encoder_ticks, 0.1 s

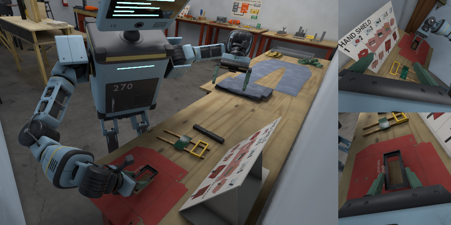R joints 76 31 -53 75 -75 88 -82, 509 -119 865, -33 69 -64, 91 42 -1, 57. L joints 161 86 -111 126 -67 62 -3, 436 294 1160, 49 -54 -68, -72 -70 3, 110. Torso joints 428. Base. Camera 991 -276 1468, -75 41 -52, 44 89 7
2916,2402,1447,2901,1193,3050,1117,57,3880,3021,788,3479,1282,2748,2017,110,428,0,0,2048

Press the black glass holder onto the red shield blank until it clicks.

2904,2393,1442,2875,1185,3042,1090,47,3880,3021,789,3479,1283,2748,2017,110,428,0,0,2048
